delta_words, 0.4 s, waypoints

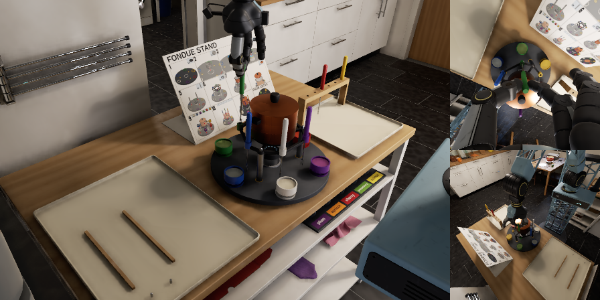R 47 416 990, 1 100 5, 32 -5 95, 7, tips 0 -16 175, 30 95 176, 0 14 177, -30 95 176. Camera 727, 0 57 82, 100 0 0

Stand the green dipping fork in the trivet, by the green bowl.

R down 38 tipaway 0 close 7t500519491i500501500m500471485r500500500
